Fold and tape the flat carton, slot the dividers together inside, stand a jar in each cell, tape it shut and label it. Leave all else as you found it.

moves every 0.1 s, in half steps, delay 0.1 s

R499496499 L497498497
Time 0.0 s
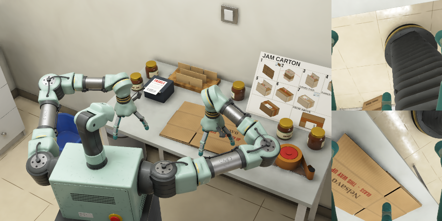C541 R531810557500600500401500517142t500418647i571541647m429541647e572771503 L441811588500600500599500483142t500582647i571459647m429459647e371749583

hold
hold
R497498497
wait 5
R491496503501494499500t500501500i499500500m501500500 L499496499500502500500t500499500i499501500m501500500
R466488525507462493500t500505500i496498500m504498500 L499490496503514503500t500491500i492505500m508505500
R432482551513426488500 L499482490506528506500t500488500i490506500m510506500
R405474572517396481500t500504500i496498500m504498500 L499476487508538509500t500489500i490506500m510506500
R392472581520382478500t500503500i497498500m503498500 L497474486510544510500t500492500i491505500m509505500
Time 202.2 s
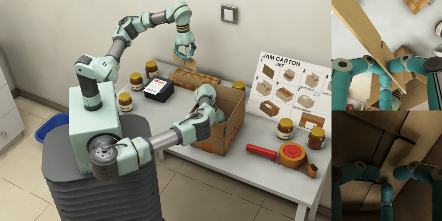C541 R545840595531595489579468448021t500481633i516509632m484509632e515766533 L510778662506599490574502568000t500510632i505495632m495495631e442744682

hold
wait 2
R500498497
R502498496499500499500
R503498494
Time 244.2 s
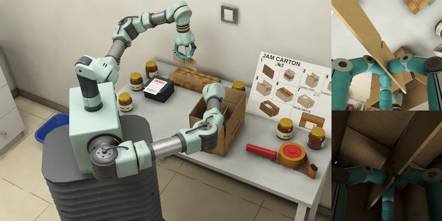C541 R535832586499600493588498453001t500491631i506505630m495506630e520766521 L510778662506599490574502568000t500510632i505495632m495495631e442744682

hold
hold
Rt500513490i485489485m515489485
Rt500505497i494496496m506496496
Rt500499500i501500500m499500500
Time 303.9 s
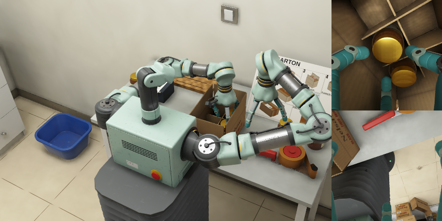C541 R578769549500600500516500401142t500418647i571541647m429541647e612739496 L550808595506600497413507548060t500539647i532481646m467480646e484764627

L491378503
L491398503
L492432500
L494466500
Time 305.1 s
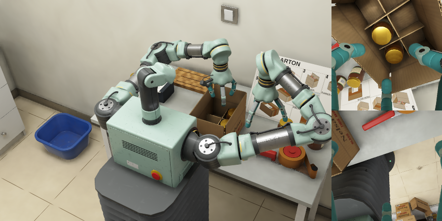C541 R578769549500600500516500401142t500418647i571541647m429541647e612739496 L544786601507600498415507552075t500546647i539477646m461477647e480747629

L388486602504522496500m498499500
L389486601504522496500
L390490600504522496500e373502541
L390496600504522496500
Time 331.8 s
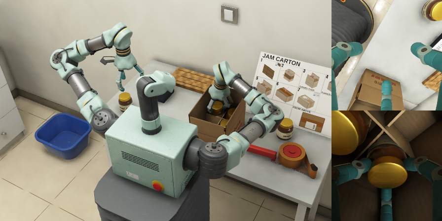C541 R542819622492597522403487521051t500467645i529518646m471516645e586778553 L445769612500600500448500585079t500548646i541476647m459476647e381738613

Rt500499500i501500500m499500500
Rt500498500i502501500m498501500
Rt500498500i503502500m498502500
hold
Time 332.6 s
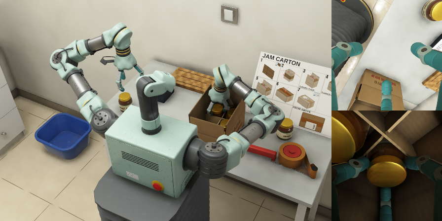C541 R542820622492597522403487521057t500463646i533520646m469515646e586779553 L445769612500600500448501585079t500548646i541476647m459476647e381738613

R497344486m498504499
R499340479
R506348475t500497500i503502500m494505500
R540386467497504500500t500490500i509505500m489507501
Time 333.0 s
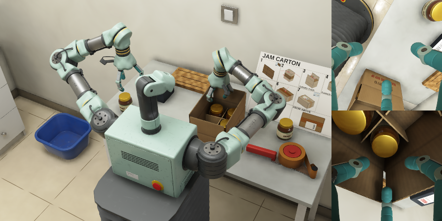C541 R541797620492597522403488521059t500463646i533520646m468519645e587764554 L445769612500600500448501585079t500548646i541476647m459476647e381738613

R580428459494508500500m491505501
R614464454492510500500t500492501i506503500
R630478453490512501500i503501500
R634484452490512501500
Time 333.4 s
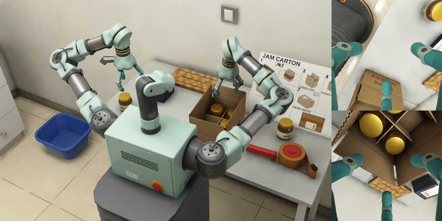C541 R553785615493598520404488525079t500453646i541524646m459524646e591753549 L445769612500600500448501585079t500548646i541476647m459476647e381738613

R634486452490512501500
R631490452492512500500
R630498453492512500500
R625512454492512500500
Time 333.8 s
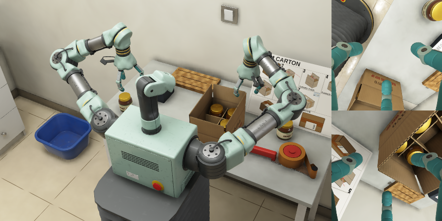C541 R573784608494599515406489532080t500452647i541524646m459524646e600750538 L445769612500600500448501585079t500548646i541476647m459476647e381738613

R621530456490514501500e529514455
R615550459490514501500
R611566460490514501500
R607578461492512500500
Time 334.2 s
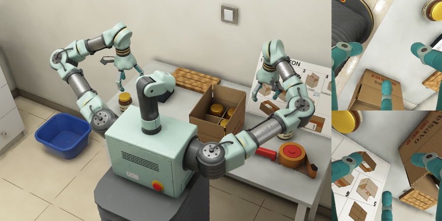C541 R592789601494599510408490539080t500452647i541524646m459524646e605751530 L445769612500600500448501585079t500548646i541476647m459476647e381738613

R605584463492512500500
R604586461492512500500
R600582465492512500500
R573560472
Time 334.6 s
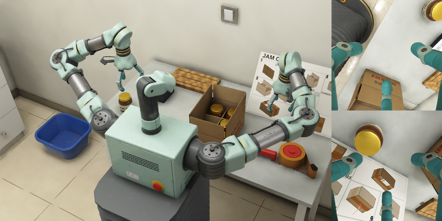C541 R609802596494600506411492545080t500452647i541524646m459524646e609757524 L445769612500600500448500585079t500548646i541476647m459476647e381738613

R541534482
R514512492497502500500
hold
hold
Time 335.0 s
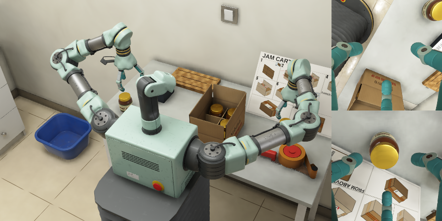C541 R616808593494600504412493548080t500452647i541524646m459524646e610760521 L445769612500600500448500585079t500548646i541476647m459476647e381738613

hold
R497534500t500503500i498498500m502498501
R496570501t500509499i490494499m510494499
R494592500t500503500i498499500m502498500
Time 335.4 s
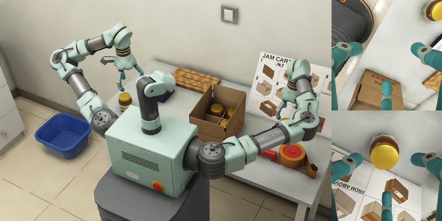C541 R616810593494600503412493548078t500453647i541523646m459524646e609760522 L445769612500600500448500585079t500548646i541476647m459476647e381738613

R496586498t500510498i488493498m512493498
R496556498t500503500i498499500m502499500
R497530497t500510501i492495501m508495501
Rt500510498i488493497m512493497
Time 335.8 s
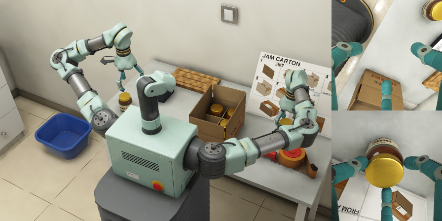C541 R615823594494600503412493548059t500461646i532519646m468519646e609768522 L445769612500600500448500585079t500548646i541476647m459476647e381738613

Rt500523492i472484488m527484488
Rt500532485i463479477m538478476
R499492499i465480478
R500454497m536478477
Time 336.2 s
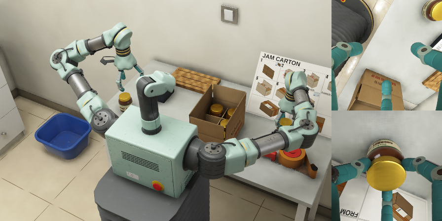C541 R615823594494600503412493548050t500466645i528516645m471518645e609769522 L445769612500600500448500585079t500548646i541476647m459476647e381738613

R500410497t500529487
R499372499m536477477
R492354500
R477356500
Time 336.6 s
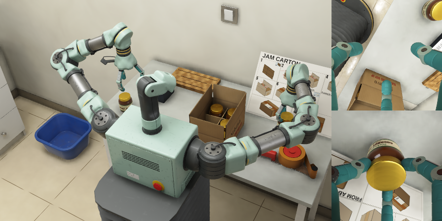C541 R615812594494600503412493548050t500466645i528516645m471518645e610764522 L446769612500600500448500585079t500548646i541476647m459476647e381738613

R460362502
R439374506
R421384507
R406390509
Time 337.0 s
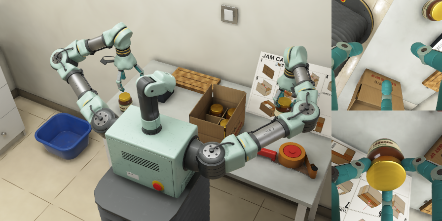C541 R609791594494600503412493548050t500466645i528516645m471518645e608751523 L445769612500600500448500585079t500548646i541476647m459476647e381738613

R397396511
R391404510
R387416512
R381432512
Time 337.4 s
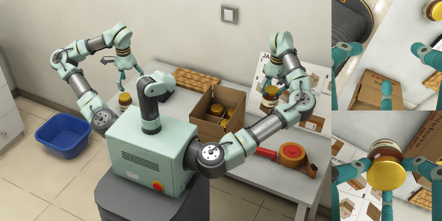C541 R594776596494600503413493548050t500466645i528516645m471517645e604741527 L445769612500600500448500585079t500548646i541476647m459476647e381738613

R375448514e464484552
R368468516e462498559
R362482516
R360494515
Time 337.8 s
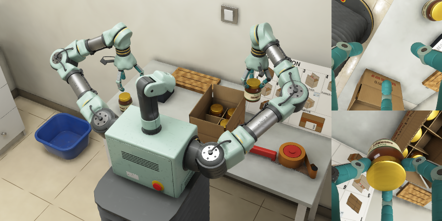C541 R575769599494600503412493548050t500466645i528516645m471517645e599737534 L445769612500600500448500585079t500548646i541476647m459476647e381738613

R357498515i465481478m535476477
R357500515
R357500515e436504572
R358500514e431498569
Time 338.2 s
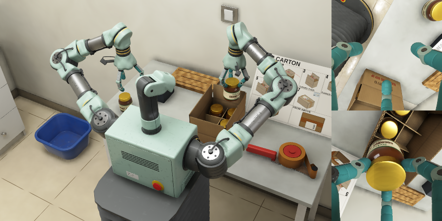C541 R553769602494600503412493548050t500466645i527516645m471517645e592738545 L445769612500600500448501585079t500548646i541476647m459476647e381738613

R365500513
R401498509
R442498503
hold
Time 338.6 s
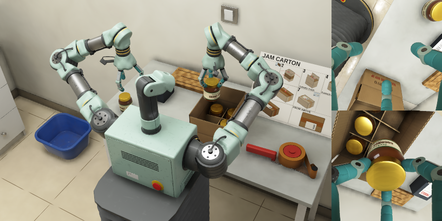C541 R533770605494600503412494548050t500466645i527516645m471517645e581738555 L445769612500600500448501585079t500548646i541476647m459476647e381738613

hold
hold
hold
R497524497
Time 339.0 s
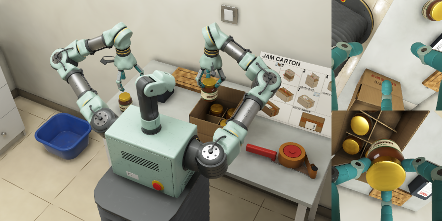C541 R532770605494600503412493548050t500466645i527516645m471517645e580739556 L445769612500600500448500585079t500548646i541476647m459476647e381738613

R497556497500498500500
R500594497
R502616496
R503628497
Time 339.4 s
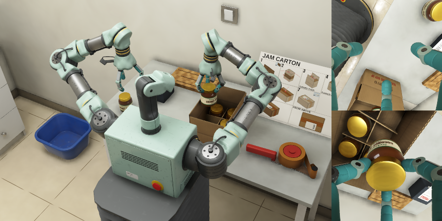C541 R531779605494600503412493547050t500466645i527516645m471517645e581744557 L445769612500600500448501585079t500548646i541476647m459476647e381738613

R502630496
R500618497
R499604496t500529487i466480479m537477476
R499590496
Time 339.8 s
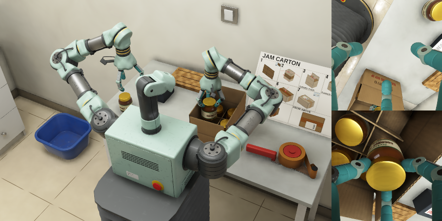C541 R531799605494600503412493547050t500466645i527516645m471517645e584759557 L445769612500600500448501585079t500548646i541476647m459476647e381738613

R502584496
R502582496
R500578497
R500568497
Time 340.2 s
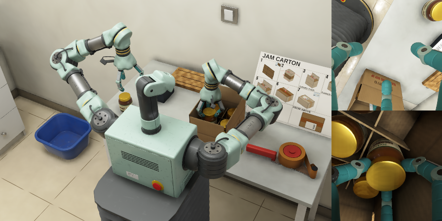C541 R531813605494600503412493547050t500466645i527516645m471517645e584770556 L445769612500600500448501585079t500548646i541476647m459476647e381738613

R500556497t500522491i473485486m529482484
R500534497t500508498i490494497m511493497
Rt500499500i501500500m499500500
R500504497501500499500t500498500i502501500m498501500
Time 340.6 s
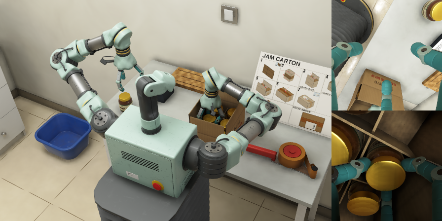C541 R531822605494600503412493547052t500465645i528516645m470517646e584777555 L445769612500600500448501585079t500548646i541476647m459476647e381738613

Ri501501500
hold
R500494497
R500464497
R500428497e498456510
